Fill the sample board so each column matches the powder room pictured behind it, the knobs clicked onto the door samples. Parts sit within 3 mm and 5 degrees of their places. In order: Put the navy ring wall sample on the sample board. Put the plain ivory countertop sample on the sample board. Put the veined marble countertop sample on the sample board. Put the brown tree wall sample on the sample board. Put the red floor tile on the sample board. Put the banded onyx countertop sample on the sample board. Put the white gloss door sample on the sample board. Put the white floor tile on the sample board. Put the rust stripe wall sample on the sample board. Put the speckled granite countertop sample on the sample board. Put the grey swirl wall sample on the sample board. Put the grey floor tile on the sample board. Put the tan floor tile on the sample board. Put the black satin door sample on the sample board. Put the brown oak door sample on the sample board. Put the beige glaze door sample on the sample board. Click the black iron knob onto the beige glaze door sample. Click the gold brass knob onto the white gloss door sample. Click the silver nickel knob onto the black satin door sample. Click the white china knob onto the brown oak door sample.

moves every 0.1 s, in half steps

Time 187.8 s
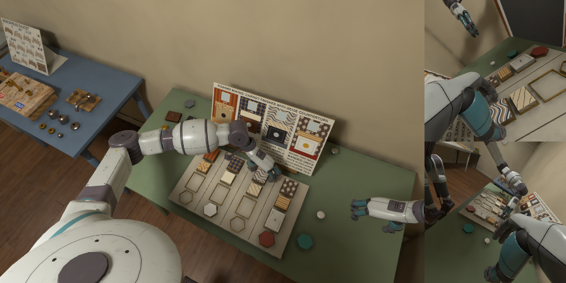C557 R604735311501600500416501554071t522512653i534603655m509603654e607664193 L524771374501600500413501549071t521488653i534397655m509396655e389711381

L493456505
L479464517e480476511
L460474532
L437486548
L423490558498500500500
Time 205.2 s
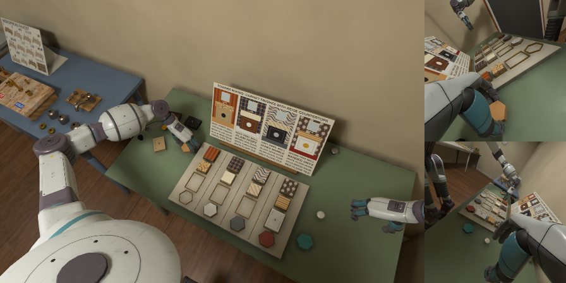C557 R604735311501600500416501554071t522512653i534603655m509603654e607664193 L435781420500600500413500548051t521479654i534408655m510408655e332692368

L498498502t501480496i499507498m499508497
L498486500t503467492i498512497m499514495e495488503
L500470498t503466492i498515497m499515495e490480500
L500454486500498500500t503466491i498518496m499518495
L503444472500494500500
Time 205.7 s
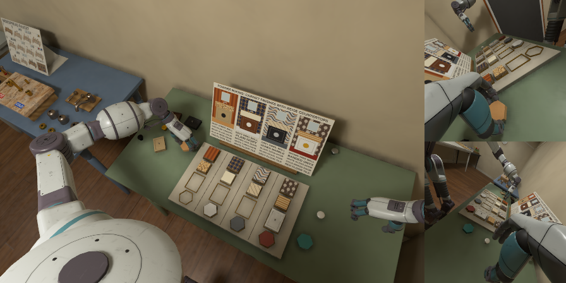C557 R604735311501600500416501554071t522512653i534603655m509603654e607664193 L435775419500600500412500548048t522476653i533408655m508408654e330689368

L501452445500488500500
L503462423500482500500m500517495
L504478405498480498500
L503490397498478498500t502468492i499517497m500516495
L503498395498478500500
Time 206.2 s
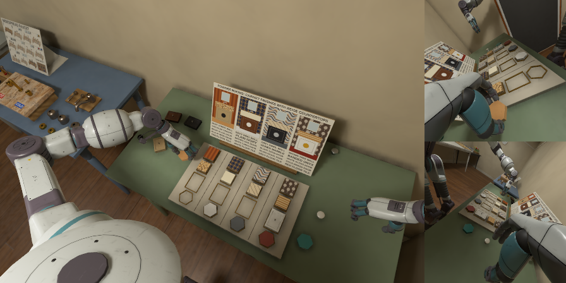C557 R604735311501600500416501554071t522512653i534603655m509603654e607664193 L436766398500600501406500533048t522476653i533409655m509409654e317681359

L503500395500478500500t502470493i499516497
L503500395500476498500t502471493i499515497m499515496
L503500395498476498500
L503500395498478498500t502472494i498514497m499514496
L505502397498478498500t502473494
